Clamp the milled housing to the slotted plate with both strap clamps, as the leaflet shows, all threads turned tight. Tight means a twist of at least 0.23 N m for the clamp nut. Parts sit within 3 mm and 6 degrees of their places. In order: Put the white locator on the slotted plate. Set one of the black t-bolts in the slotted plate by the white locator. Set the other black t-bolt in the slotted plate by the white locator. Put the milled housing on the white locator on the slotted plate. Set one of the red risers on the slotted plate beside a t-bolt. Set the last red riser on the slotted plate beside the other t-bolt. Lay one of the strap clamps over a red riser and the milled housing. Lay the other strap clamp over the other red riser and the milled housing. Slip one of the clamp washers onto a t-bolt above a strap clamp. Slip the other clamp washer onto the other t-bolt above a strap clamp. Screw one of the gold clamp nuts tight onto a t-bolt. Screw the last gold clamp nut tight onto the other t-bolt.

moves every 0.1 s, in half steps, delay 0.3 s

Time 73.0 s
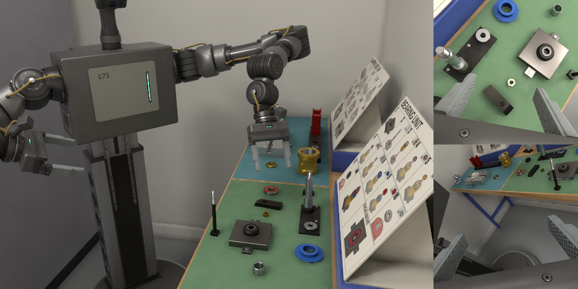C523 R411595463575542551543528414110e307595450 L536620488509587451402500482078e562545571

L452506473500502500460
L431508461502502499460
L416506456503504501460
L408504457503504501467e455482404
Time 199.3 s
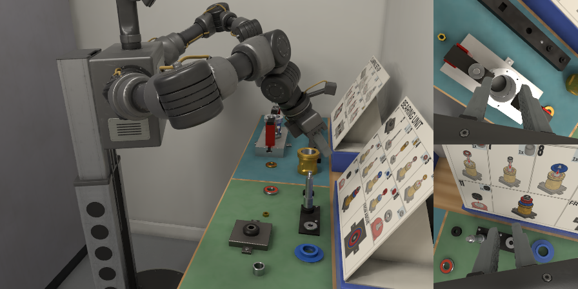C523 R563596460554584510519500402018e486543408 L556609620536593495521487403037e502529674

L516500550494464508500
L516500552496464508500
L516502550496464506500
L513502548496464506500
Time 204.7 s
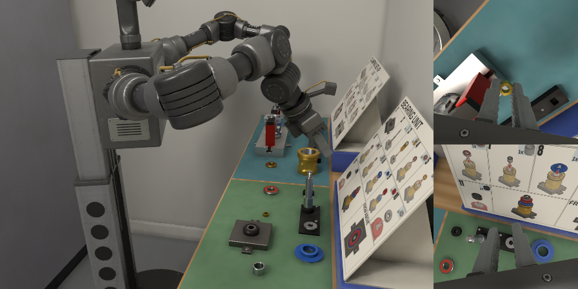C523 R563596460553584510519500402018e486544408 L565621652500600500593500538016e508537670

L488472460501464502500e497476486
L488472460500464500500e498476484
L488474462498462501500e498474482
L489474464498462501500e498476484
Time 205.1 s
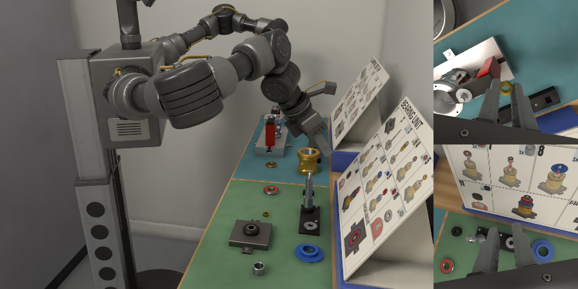C523 R563596460553584510519500402018e486543408 L562614645500600500579500561016e507530668

L489474464500464500500e498476484
L489476468500464500500e496476484
L491480474498464501500e497480486
L493484481498466501500e499490492
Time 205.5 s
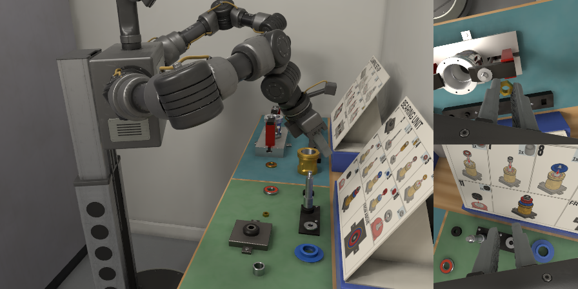C523 R563596460554584510519500402018e486544408 L560608636500600500560500580016e506525664

L496492489500468500500
L496510495500476500500
L499526498500486500500
L500524500
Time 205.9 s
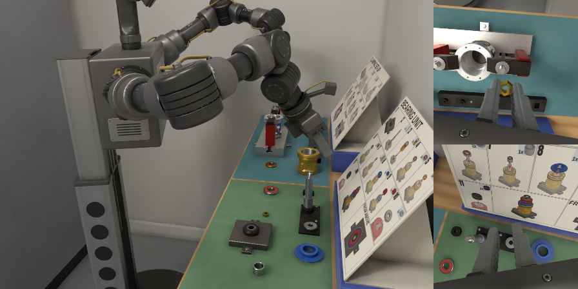C523 R563596460554584510519500402018e486543408 L558604630500600500537500593016e506520661

L500512500500498500500
hold
hold
L500500500
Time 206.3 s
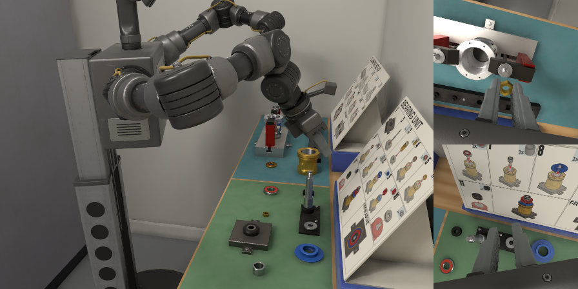C523 R563596460553584510519500402018e486543408 L558607630500600500525500597016e507523662

hold
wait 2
L496514499
L491530499
L491532499
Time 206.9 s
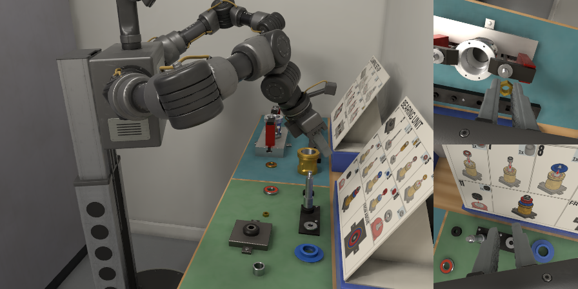C523 R563596460554584510519500402018e486543408 L558608630500600500525500597016e507524662

L496524499
L498514501
hold
hold
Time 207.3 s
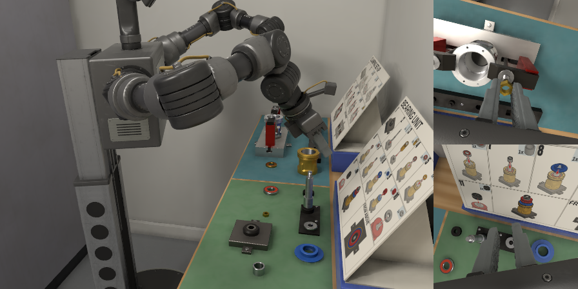C523 R563596460554584510519500402018e486543408 L556612629500600500525500597016e508526663

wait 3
L500502500
L500504500
L500506500
hold
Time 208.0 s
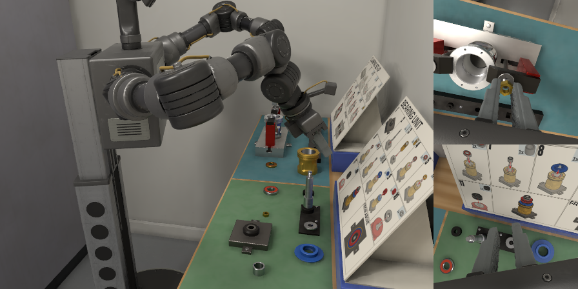C523 R563596460554584510519500402018e486543408 L556614630500600500525500597016e508527664

L500504500
L500504500
L500506500
L500506500
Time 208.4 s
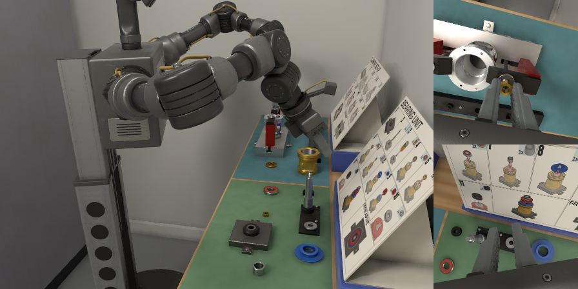C523 R563596460554584510519500402018e486543408 L556615629500600500525500597016e508528664

L500506500
L500504500
L498504501
hold
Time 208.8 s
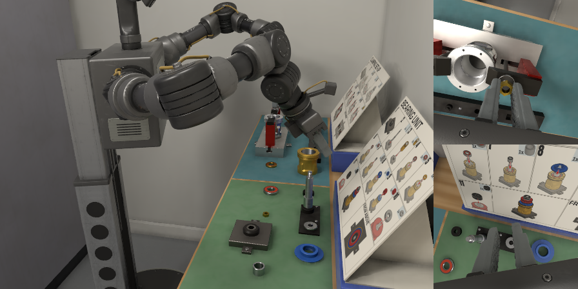C523 R563596460554584510519500402018e486543408 L556616629500600500525500597016e508529664

hold
hold
L500502500499544503500
L500502500498588501500e497484492
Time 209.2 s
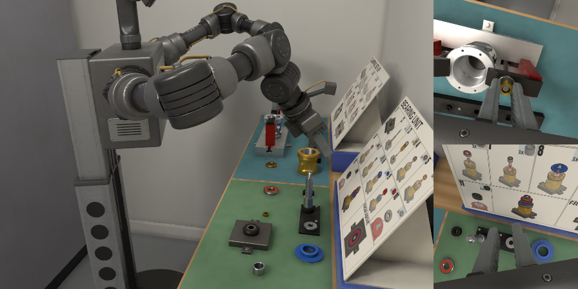C523 R563596460554584510519500402018e486543408 L556617629500600500525500597016e509529664

L500502500500606500500
L498502501500606500500
L500502500500608500500e500500500
L500502500500608500500
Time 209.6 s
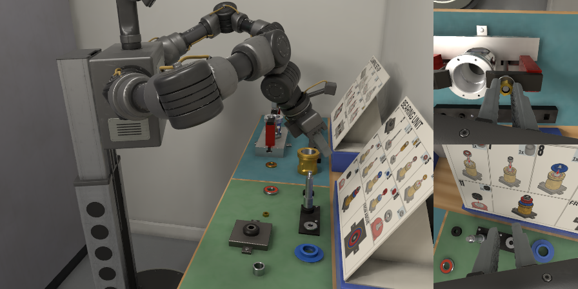C523 R563596460554584510519500402018e486543408 L556617630500600500553500585016e508528663

L500502500500608500500e501504502
L498502501500610500500
L500502500500610500500
L500504500500606500500e502504499
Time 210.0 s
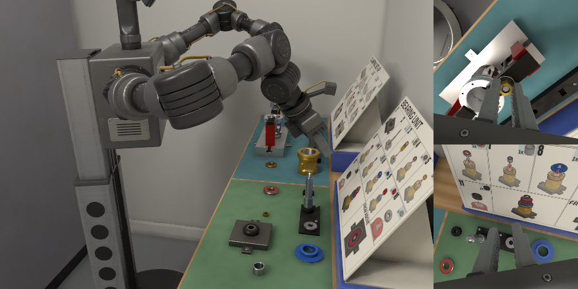C523 R563596460554584510519500402018e486543408 L556617630500600500597500523016e508526662

L500502500500608500500
L500502500500608500500e501508504
L500504500500606500500
L500504500500608500500
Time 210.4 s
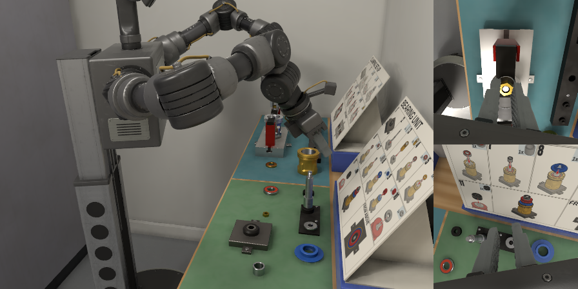C523 R563596460554584510519500402018e486544408 L556617629500600500584500447016e508526662

L498502501500608500500e501502502
L498504501500608500500
L501504502498606501500e501508504
L500504500499608503500
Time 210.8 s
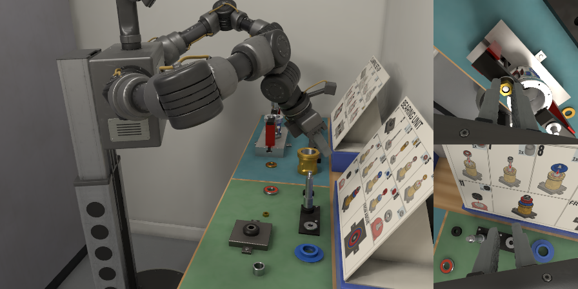C523 R563596460554584510519500402018e486544408 L556617629500600500521500402016e508525662

L500504500500608500500e501500497
L500504500500608500500e501502502
L498504501500606500500
L500504500500606500500e501506504
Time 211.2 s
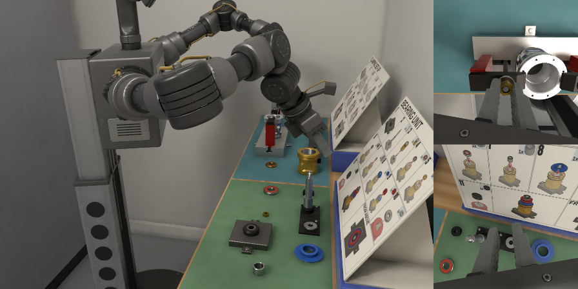C523 R563596460554584510519500402018e486544408 L556617630500600500446500416016e508526662

L500504500500608500500
L501504502499608503500
L500504500499608503500
L500504500500602500500
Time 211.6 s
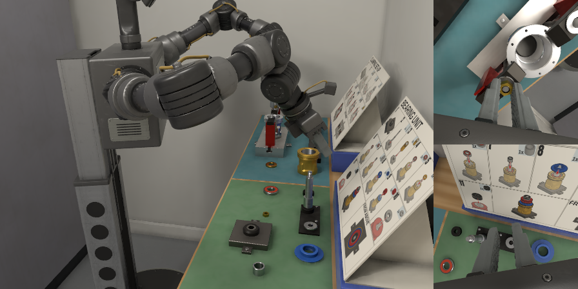C523 R563596460554584510519500402018e486543408 L556617629500600500402500479016e508526662

L498502501500564500500
hold
hold
hold
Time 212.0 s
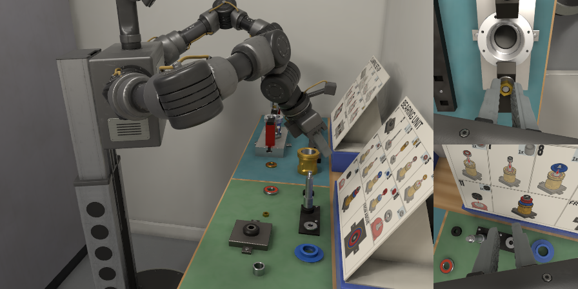C523 R563596460554584510519500402018e486543408 L556617629500600500415500553016e508524661

hold
L500502500500500500511
hold
hold
hold
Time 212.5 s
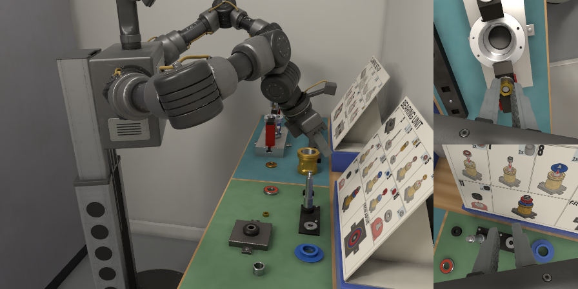C523 R563596460554584510519500402018e486543408 L556617629500600500421500562016e508523661

L500500500500476500500
L500500500500432500500
L499500503500400500500
L501500502500392500500
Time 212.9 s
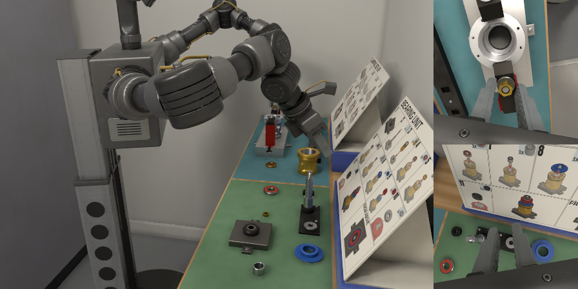C523 R563596460553584510519500402018e486543408 L556617630500600500422500562027e508523661

L500500500500392500500
L500500500500390500500
L500500500500390500500
L500500500500390500500e502514506
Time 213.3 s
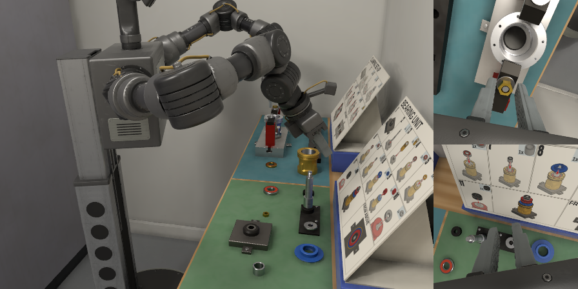C523 R563596460554584510519500402018e486543408 L556617630500600500400500505027e508527663

L500500500500388500500e501504502
L500500500500390500500e499496498
L500500500500390500500
L499500498500390500500e500500500
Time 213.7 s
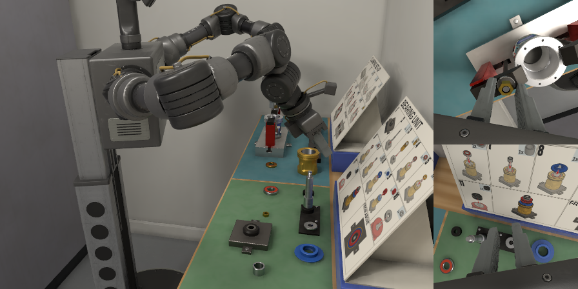C523 R563596460553584510519500402018e486544408 L556617630500600500427500432027e509531664

L498500501500390500500e501498497
L500498500500390500500
L500500500500390500500e499498498
L500500500501388502500
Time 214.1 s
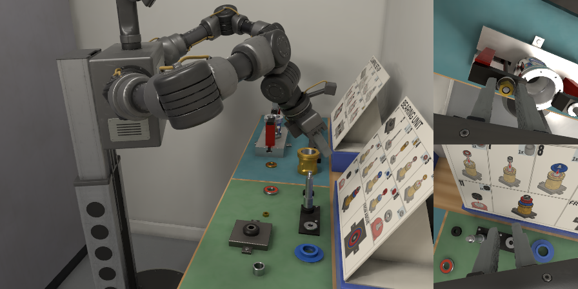C523 R563596460554584510519500402018e486543408 L556618630500600500499500400027e509531665

L500498500501390502500e501498497
L498500501500390500500e500496500
L498500501500390500500
L498500501500390500500e501500497
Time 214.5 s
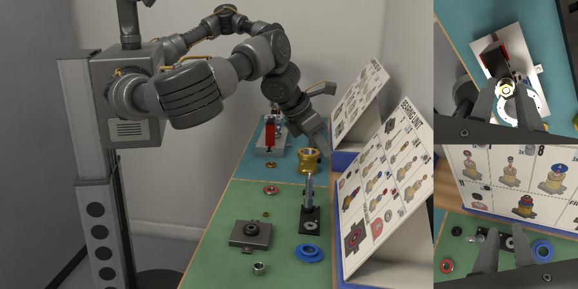C523 R563596460554584510519500402018e486544408 L556617630500600500571500430027e509531664

L500500500500390500500e501496496
L500498500500390500500
L500500500500390500500e501498497
L501502502501390502500
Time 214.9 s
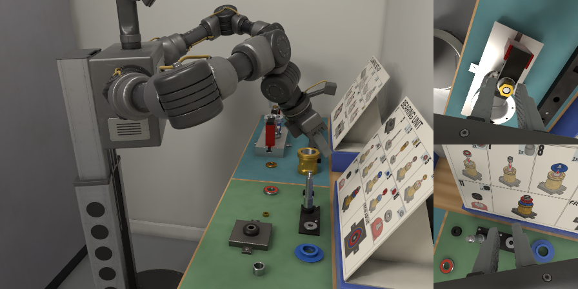C523 R563596460553584510519500402018e486543408 L556618630500600500600500503027e509531665

L500500500500390500500e501498497
L498500501500390500500e499496498
L500498500500414500500
L500500500500456500500
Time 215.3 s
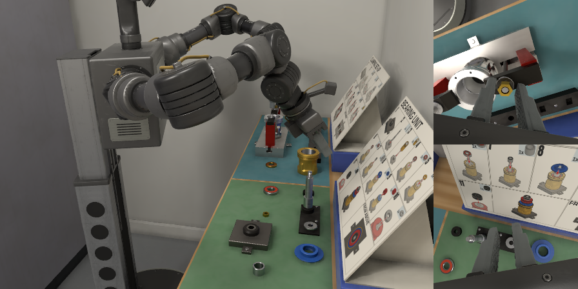C523 R563596460554584510519500402018e486543408 L556617630500600500567500574027e509531665

hold
hold
L500500500500500500473
hold
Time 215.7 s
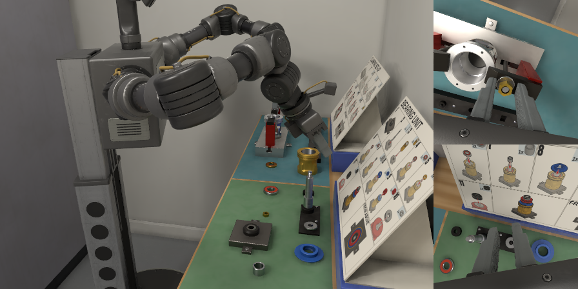C523 R563596460554584510519500402018e486543408 L556617630500600500515500599027e509531665

hold
hold
hold
hold
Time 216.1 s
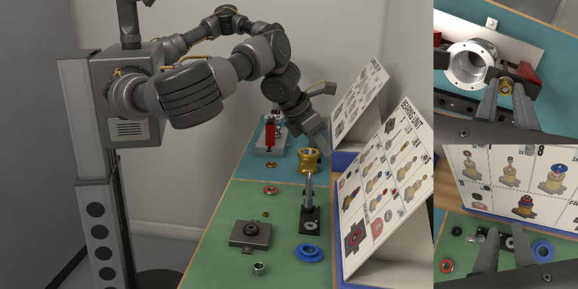C523 R563596460554584510519500402018e486543408 L556618630500600500514500599017e509531665

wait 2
L498500501500546500500
L498500501500590500500e497482492
L500500500500608500500
L500500500500610500500
L498500501500608500500
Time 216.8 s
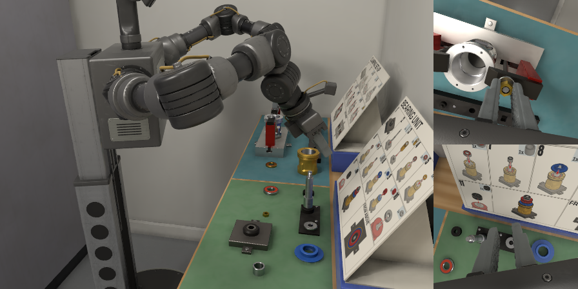C523 R563596460554584510519500402018e486543408 L556618630500600500526500597016e509531665

L498500501500610500500
L498500501501610502500
L500500500501610502500e501502497
L498500501500610500500
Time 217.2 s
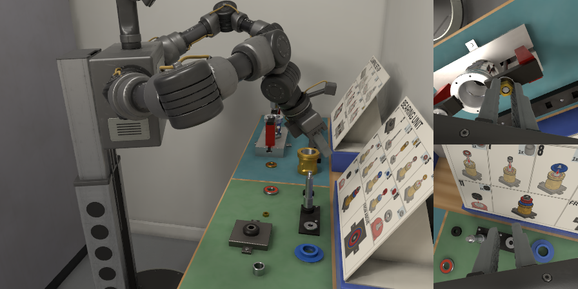C523 R563596460553584510519500402018e486543408 L556618630500600500587500549016e508527663

L498500501500610500500
L498500501500608500500e502502499
L498500501501610502500
L500500500501612502500e504506499
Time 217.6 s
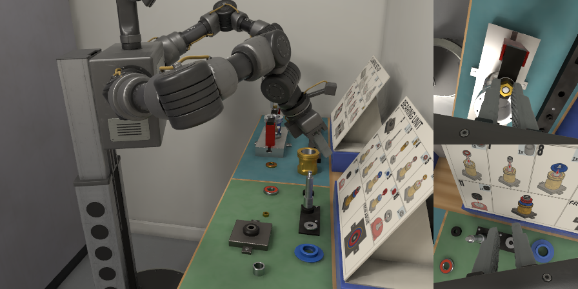C523 R563596460553584510519500402018e486544408 L557618630500600500596500471016e508526663

L498500501500612500500
L498500501500610500500e500500500
L498500501500608500500e503506501
L500500500500610500500
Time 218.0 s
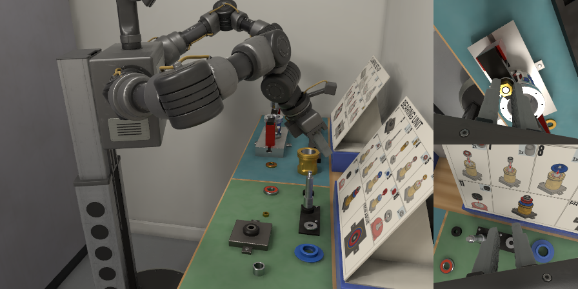C523 R563596460554584510519500402018e486543408 L557618630500600500546500411016e508526662

L500500500500610500500e501498497
L500500500500610500500
L498500501500610500500e501500497
L498500501500610500500e501506502
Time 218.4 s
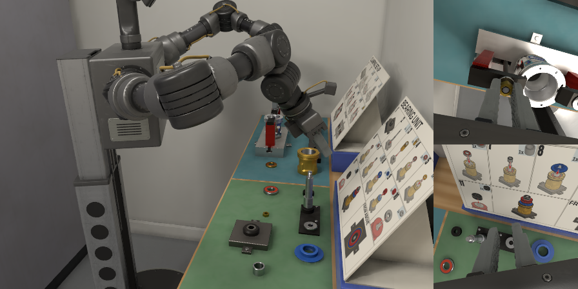C523 R563596460554584510519500402018e486543408 L556618630500600500468500405016e508527663

L498500501500610500500
L500500500500610500500e503504501
L500500500500612500500
L500500500500610500500
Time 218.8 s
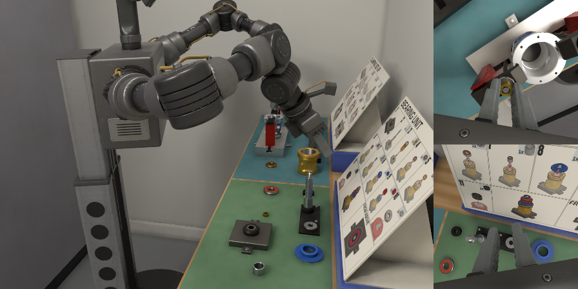C523 R563596460553584510519500402018e486544408 L556618630500600500409500458016e508526663

L500500500500602500500
L500500500500566500500
hold
L498500501500504500500
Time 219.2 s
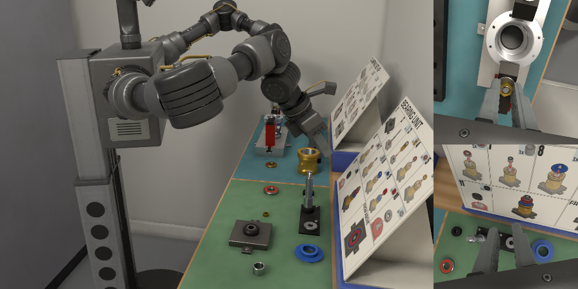C523 R563596460553584510519500402018e486543408 L556618630500600500406500535016e508526662

hold
hold
L500500500500500500511
hold
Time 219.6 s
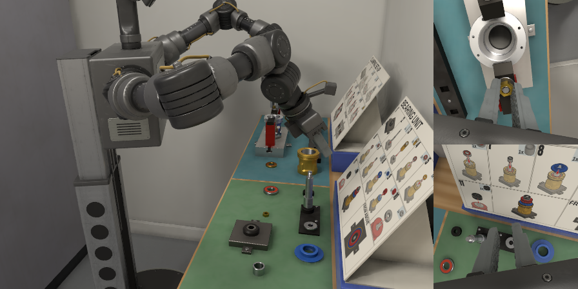C523 R563596460553584510519500402018e486543408 L556618630500600500421500561016e508524661

hold
hold
L500500500501476502500
L500500500501434502500
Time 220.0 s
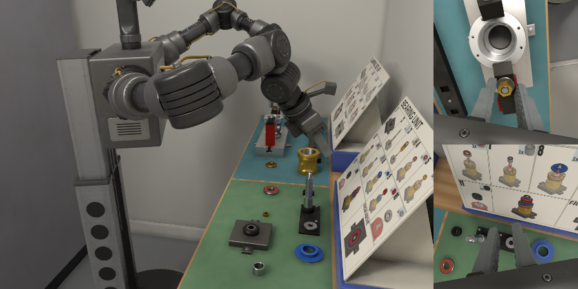C523 R563596460554584510519500402018e486543408 L556618630500600500421500561027e508524662

L500500500500402500500
L500500500500392500500
L498500501500390500500
L500500500500390500500
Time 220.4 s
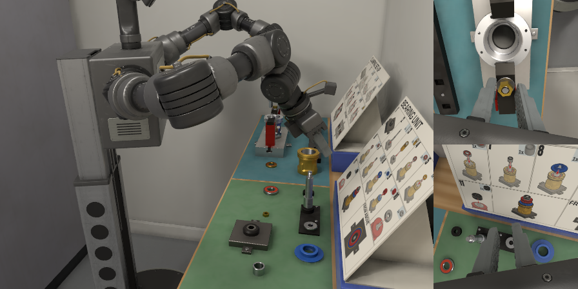C523 R563596460554584510519500402018e486543408 L556618630499600500410499543027e508526662

L500500500500388500500
L500500500500390500500e499504503
L500500500500390500500e497494499
L500498500500390500500
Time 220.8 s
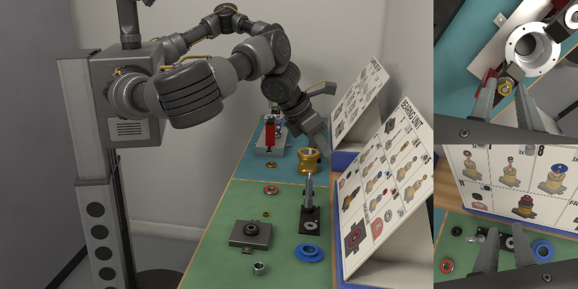C523 R563596460554584510519500402018e486543408 L556618630500600500406500465027e509530664

L498500501500390500500e500498500
L498500501501390502500
L500498500500390500500e502502499
L500500500502390499500e501496496
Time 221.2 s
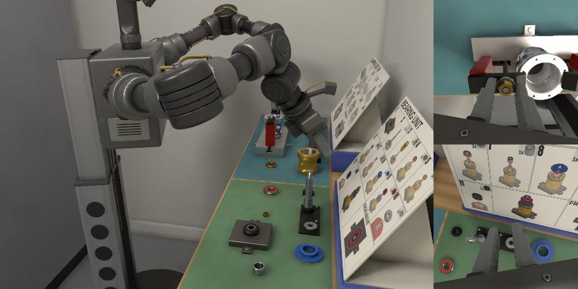C523 R563596460554584510519500402018e486543408 L556618630500600499460499408027e509531665

L500500500502390499500
L499500498500390500500e500500500
L500500500500390500500e499496498
L501498502500390500500
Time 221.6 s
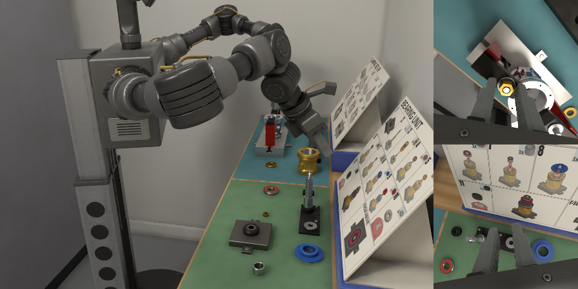C523 R563596460553584510519500402018e486543408 L556618630500600500539500408027e509531665

L498500501500388500500e499496498
L498500501500390500500
L500498500500390500500e502502499
L500502500498390501500e501498497
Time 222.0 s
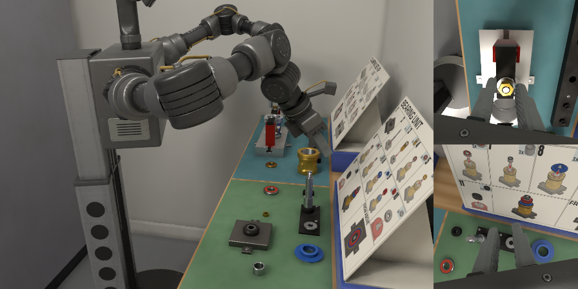C523 R563596460554584510519500402018e486544408 L556618630500600500593500464027e509531665

L500500500500390500500
L500500500500390500500e501500497
L500500500500388500500e499496498
L500498500500388500500
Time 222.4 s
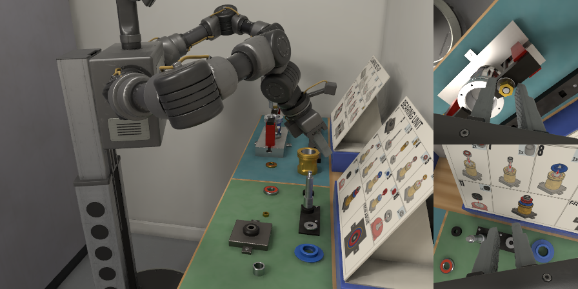C523 R563596460554584510519500402018e486543408 L556618630500600500591500542027e509531665

L498500501500414500500
L498502501498458501500
L500500500
hold
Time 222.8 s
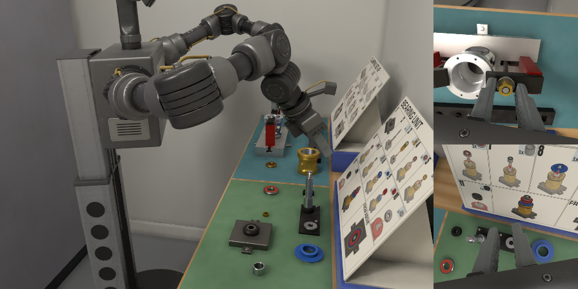C523 R563596460554584510519500402018e486543408 L556618630500600500531500595027e509531665

L500498500500500500473
hold
hold
hold
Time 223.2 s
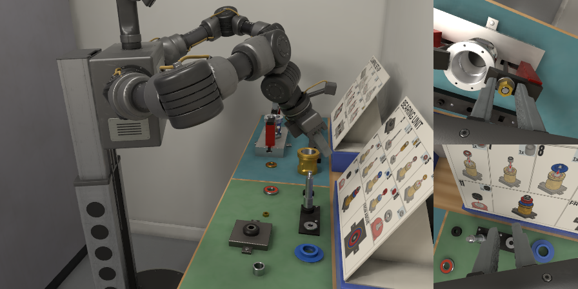C523 R563596460554584510519500402018e486543408 L556618630500600499513501599027e509532665

hold
hold
hold
hold
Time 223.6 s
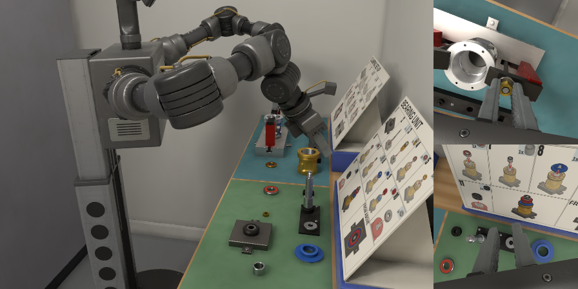C523 R563596460554584510519500402018e486543408 L556618630500600499513501599016e509532665

L500502500500546500500e499488492
L500502500500590500500
L498502501500608500500
L500502500500608500500
L500502500500610500500e498480488
L500502500500610500500
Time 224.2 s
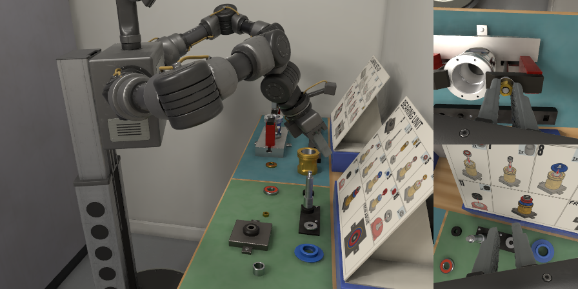C523 R563596460554584510519500402018e486544408 L556618630500600500552500585016e509530664

L500502500500610500500e499494498
L500502500500610500500
L500502500500610500500e501502502
L498502501498612501500
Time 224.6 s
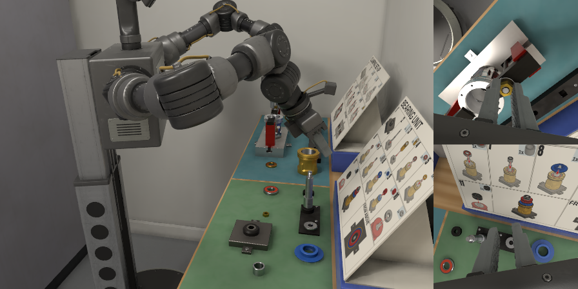C523 R563596460554584510519500402018e486544408 L556618630500600500597500522016e508527662

L498502501498610501500
L500502500500608500500e501504502
L500502500500610500500
L500502500498610501500e501506502
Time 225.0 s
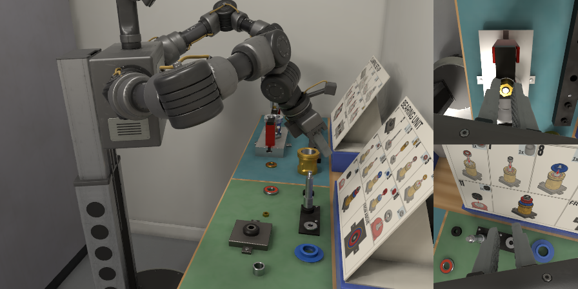C523 R563596460554584510519500402018e486543408 L556618630500600500584500445016e508526662

L498502501498610501500
L498502501500610500500e500502500
L497502499500610500500e503508503
L498502501501610502500
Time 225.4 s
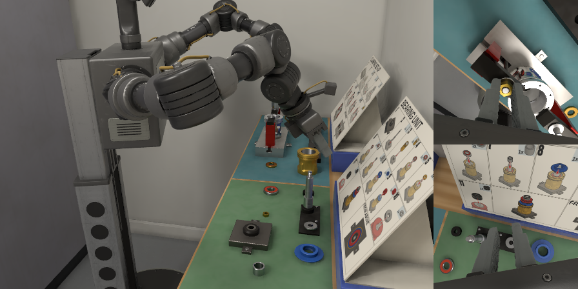C523 R563596460554584510519500402018e486543408 L557618630500600500519500402016e508526662

L500502500499610503500e500500500
L500502500499610503500
L498502501500608500500e500500500
L498502501500610500500e501506504
